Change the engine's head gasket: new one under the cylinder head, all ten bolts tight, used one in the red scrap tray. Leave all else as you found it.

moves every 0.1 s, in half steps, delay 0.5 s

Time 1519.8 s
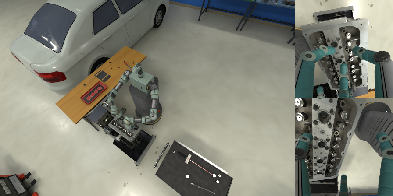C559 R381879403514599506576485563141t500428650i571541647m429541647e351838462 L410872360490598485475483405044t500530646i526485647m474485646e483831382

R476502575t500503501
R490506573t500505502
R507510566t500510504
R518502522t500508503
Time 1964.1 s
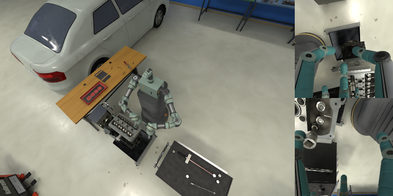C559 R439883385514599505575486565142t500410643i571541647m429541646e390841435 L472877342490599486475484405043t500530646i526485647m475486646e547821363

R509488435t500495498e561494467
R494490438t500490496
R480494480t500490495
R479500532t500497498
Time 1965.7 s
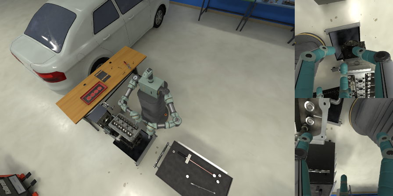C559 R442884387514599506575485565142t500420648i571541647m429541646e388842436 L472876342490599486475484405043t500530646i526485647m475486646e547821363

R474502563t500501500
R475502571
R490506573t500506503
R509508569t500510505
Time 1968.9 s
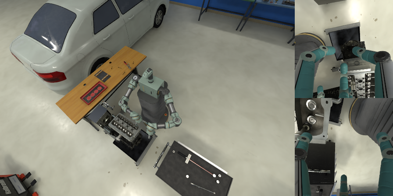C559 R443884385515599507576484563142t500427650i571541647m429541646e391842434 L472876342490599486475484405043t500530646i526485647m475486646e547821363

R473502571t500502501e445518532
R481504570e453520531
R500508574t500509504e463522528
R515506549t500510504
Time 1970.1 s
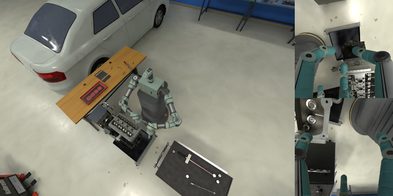C559 R443884386514599506575485564142t500423649i571541647m429541646e389843435 L472877342490599486475484405043t500530646i526485647m475486646e547821363

R473502571t500502501
R479504571e451520533
R498510575t500509504
R515506549t500510504
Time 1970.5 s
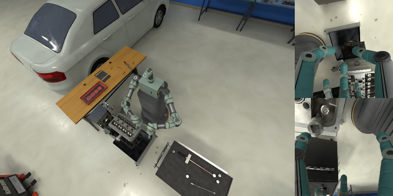C559 R444883376514599506575485564142t500416645i571541647m429541646e397840431 L472877342490599486475484404043t500530646i526485647m475486646e547821363

R520498498t500504502
R519492454t500499500
R522490437
R516490438t500498499
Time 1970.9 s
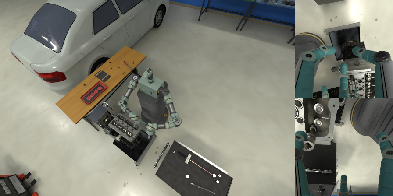C559 R439884386514599505575486565142t500413644i571541647m429541646e389842435 L472877342490599486475484405043t500530646i526485647m475486646e547821363

R501488432t500491496
R485492455t500488495
R479498506
R477502551t500499500
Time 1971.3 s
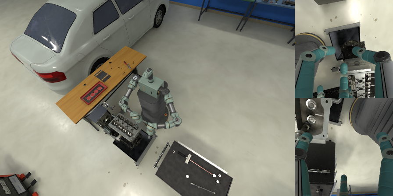C559 R444884385515599506575485564142t500426650i571541647m429541646e392842434 L472877342490599486475484405043t500530646i526485647m475486646e547821363

R473502569t500502501e445520534
R481504570e453520531
R500508574t500509504e463522528
R515506551t500511505
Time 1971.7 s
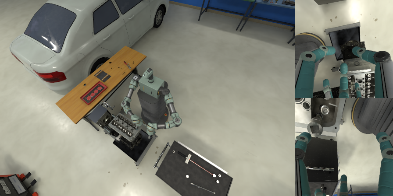C559 R444883376514599507575485564142t500417646i571541647m429541646e398840430 L472877342490599486475484404043t500530646i526485647m475486646e547821363

R520498498t500505502
R519492454t500501500
R521492435t500498499
R516492438
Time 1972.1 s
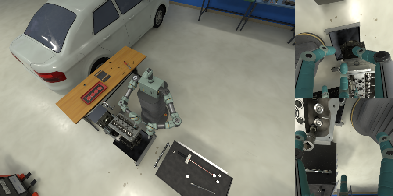C559 R439884386514599505575486565142t500412644i571541647m429541646e389842435 L472877342490599486475484405043t500530646i526485647m475486646e547820363

R501488432t500491497
R485492457t500489496
R481498506
R477502551t500499500
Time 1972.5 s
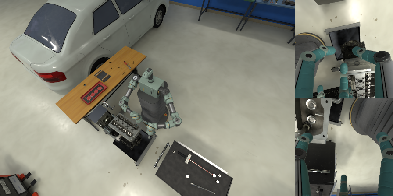C559 R443884386515599506575485564142t500423648i571541647m429541646e390843435 L472877342490599486475484405043t500530646i526485647m475486646e547821363

R473502569t500501501
R481502570t500502501
R498508577t500508503e461522530
R515506551t500510504
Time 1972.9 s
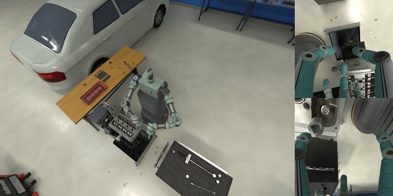C559 R444883376514599507575485564142t500417646i571541647m429541646e398840430 L472877342490599486475484404043t500530646i526485647m475486646e547821363

R518500498t500505502
R519494452t500501500
R522492437t500499499
R518490438t500498499
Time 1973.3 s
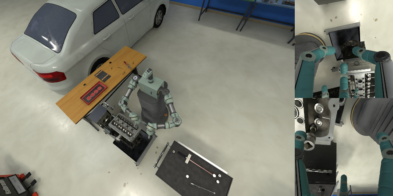C559 R439884386514599505575486565142t500412644i571541647m429541646e389842435 L472877342490599486475484405043t500530646i526485647m475486646e547821363

R501488432t500489497
R485492455t500487496
R479498506t500491497
R477502551t500499499
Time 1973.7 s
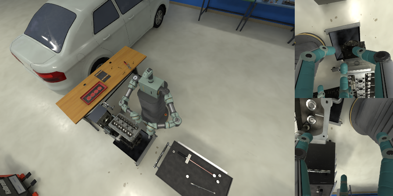C559 R443885386515599506575485564142t500424649i571541647m429541646e390844436 L472877342490599486475484405043t500530646i526485647m475486646e547821363

R473504569t500502501
R481504570t500504501
R500508576t500509504e463520528
R513506565t500511504
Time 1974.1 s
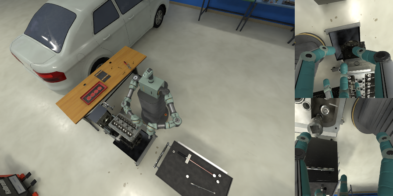C559 R443883376514599506575485564142t500415646i571541647m429541646e397841431 L472877342490599486475484404043t500530646i526485647m475486646e547821363

R512504539t500505502
Rt500501500
R500500504t500498500
hold
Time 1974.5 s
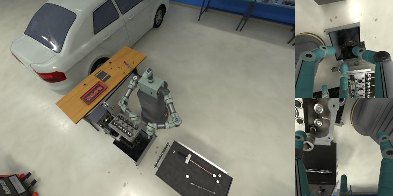C559 R439884386514599505575486565142t500412644i571541647m429541646e389842436 L472877342490599486475484405043t500530646i526485647m475486646e547821363

hold
R504492477
R507488451
R515486434
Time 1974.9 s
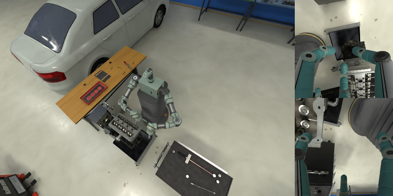C559 R441886392514599506575486564142t500419647i571541647m429541646e386845438 L472877342490599486475484405043t500530646i526485647m475486646e547821363

R519490436
R513488434t500496498
R497488436t500489495
R480494478t500488495
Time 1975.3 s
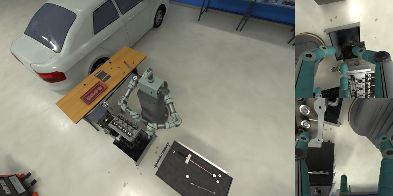C559 R442885389514599506575485565142t500418647i571541647m429541646e388844437 L472877342490599486475484405043t500530646i526485647m475486646e547821363

R477500529t500496498
R473502565t500500501e447522532
R475502573t500502501
R490506573t500505502
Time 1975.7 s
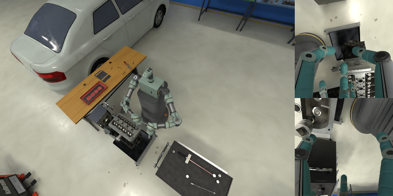C559 R445884379514599506575485564142t500423649i571541647m429541646e396842432 L472876342490599486475484405043t500530646i526485647m475486646e547821363

R509508565t500510504
R518502522
R517496472t500501500
R518490442
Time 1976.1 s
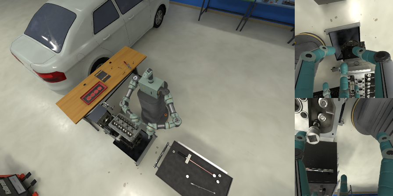C559 R440884382514599505575486565142t500411644i571541647m429541646e393842433 L472877342490599486475484405043t500530646i526485647m475486646e547821363

R520492438
R509488435t500494498
R495490434t500487496
R479494476t500486495
